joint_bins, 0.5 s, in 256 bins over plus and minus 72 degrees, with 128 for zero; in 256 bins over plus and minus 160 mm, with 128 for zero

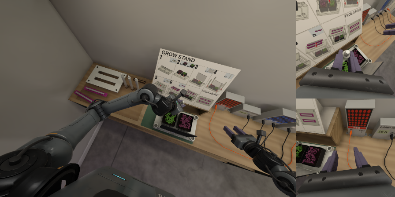R joints 73 95 -112 117 -8 -8 -103, 437 -428 205, 66 24 -71, 34 -94 0, 50. L joints 36 14 -50 112 -64 -59 -96, 457 -96 278, 48 -51 -71, -72 -69 0, 21. Torso joints 768. Base. Head 20 69. Camera 213 19 853, 34 12 -93, 34 -94 0

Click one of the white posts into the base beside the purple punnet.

128 128 128 128 128 128 128 135 142 104 114 92 147 141 103 1 128 128 128 128 128 128
